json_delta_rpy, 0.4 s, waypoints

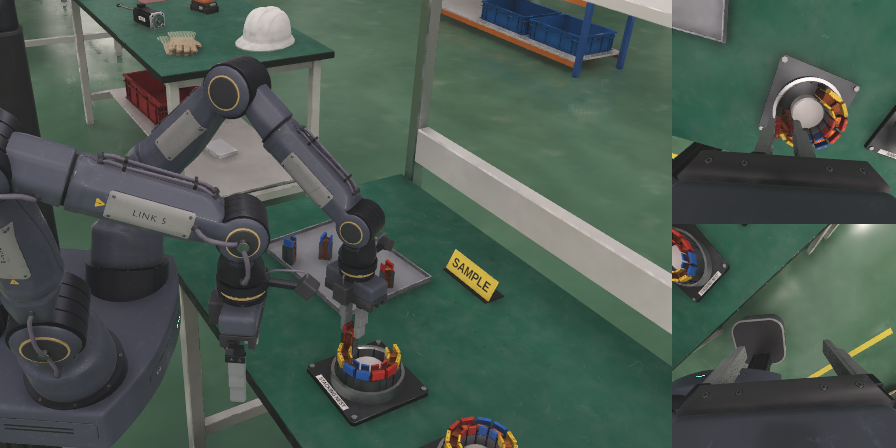R 361 -261 266, 0 0 -100, 0 -100 0, 110. L 512 39 105, -1 0 -100, 76 -65 0, 23. Base. Camera 501 -1064 980, -2 86 -51, 100 5 4

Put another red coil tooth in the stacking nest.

{"right": {"position": {"x": -0.1, "y": -0.2, "z": 0.0}, "rotation": {"roll": 0.0, "pitch": 0.1, "yaw": 0.0}}, "left": {"position": {"x": 0.8, "y": -1.0, "z": -20.3}, "grip": 0.00}}
